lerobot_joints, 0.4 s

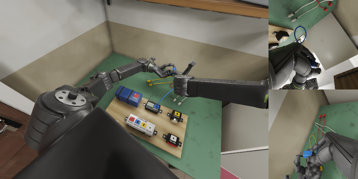R joints 103 1 -120 96 -144 57 40, 571 141 247, 57 78 -27, 53 -59 -60, 5, tips 10 25 104, 13 47 106, 6 38 53, -9 35 47, -18 35 43. L joints 42 38 -43 63 151 -72 90, 586 160 250, 19 -71 67, 4 69 72, 14, tips 13 -18 104, 14 -53 103, 5 -36 61, -9 -34 54, -18 -33 49. Torso joints 774. Base. Head 40 53. Camera 111 50 636, 45 39 -80, 65 -76 0
{"right_j1.pos": 103.1, "right_j2.pos": 0.9, "right_j3.pos": -120.5, "right_j4.pos": 96.0, "right_j5.pos": -144.0, "right_j6.pos": 57.2, "right_j7.pos": 40.0, "right_grip.pos": 6, "right_thumb_x.pos": 10.0, "right_thumb_y.pos": 24.5, "right_thumb_z.pos": 104.4, "right_index_x.pos": 13.4, "right_index_y.pos": 46.8, "right_index_z.pos": 106.4, "right_middle_x.pos": 5.7, "right_middle_y.pos": 37.8, "right_middle_z.pos": 53.0, "right_ring_x.pos": -8.8, "right_ring_y.pos": 35.5, "right_ring_z.pos": 47.3, "right_little_x.pos": -18.2, "right_little_y.pos": 34.7, "right_little_z.pos": 43.0, "left_j1.pos": 41.7, "left_j2.pos": 38.1, "left_j3.pos": -43.4, "left_j4.pos": 62.8, "left_j5.pos": 151.4, "left_j6.pos": -71.9, "left_j7.pos": 90.1, "left_grip.pos": 17, "left_thumb_x.pos": 13.2, "left_thumb_y.pos": -18.2, "left_thumb_z.pos": 104.3, "left_index_x.pos": 14.1, "left_index_y.pos": -53.0, "left_index_z.pos": 102.8, "left_middle_x.pos": 5.3, "left_middle_y.pos": -36.2, "left_middle_z.pos": 60.7, "left_ring_x.pos": -8.7, "left_ring_y.pos": -34.0, "left_ring_z.pos": 53.9, "left_little_x.pos": -17.8, "left_little_y.pos": -32.8, "left_little_z.pos": 49.1, "t1.pos": 774.1, "forward.pos": 0.0, "left.pos": 0.0, "turn_left.pos": 0.0, "pan.pos": 40.3, "tilt.pos": 53.2}

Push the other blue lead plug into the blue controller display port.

{"right_j1.pos": 103.0, "right_j2.pos": 0.5, "right_j3.pos": -120.3, "right_j4.pos": 95.3, "right_j5.pos": -144.2, "right_j6.pos": 56.8, "right_j7.pos": 39.8, "right_grip.pos": 0, "right_thumb_x.pos": 14.4, "right_thumb_y.pos": 47.6, "right_thumb_z.pos": 95.9, "right_index_x.pos": 18.7, "right_index_y.pos": 18.5, "right_index_z.pos": 92.4, "right_middle_x.pos": 5.7, "right_middle_y.pos": 37.8, "right_middle_z.pos": 52.9, "right_ring_x.pos": -9.0, "right_ring_y.pos": 35.7, "right_ring_z.pos": 47.0, "right_little_x.pos": -17.8, "right_little_y.pos": 34.7, "right_little_z.pos": 43.0, "left_j1.pos": 41.4, "left_j2.pos": 37.9, "left_j3.pos": -43.4, "left_j4.pos": 62.5, "left_j5.pos": 151.4, "left_j6.pos": -72.4, "left_j7.pos": 89.7, "left_grip.pos": 0, "left_thumb_x.pos": 13.7, "left_thumb_y.pos": -31.8, "left_thumb_z.pos": 101.8, "left_index_x.pos": 13.9, "left_index_y.pos": -48.5, "left_index_z.pos": 102.8, "left_middle_x.pos": 5.4, "left_middle_y.pos": -36.2, "left_middle_z.pos": 59.5, "left_ring_x.pos": -8.6, "left_ring_y.pos": -33.9, "left_ring_z.pos": 52.8, "left_little_x.pos": -17.4, "left_little_y.pos": -32.8, "left_little_z.pos": 47.6, "t1.pos": 774.1, "forward.pos": -0.2, "left.pos": 0.0, "turn_left.pos": 0.0, "pan.pos": 40.3, "tilt.pos": 53.2}
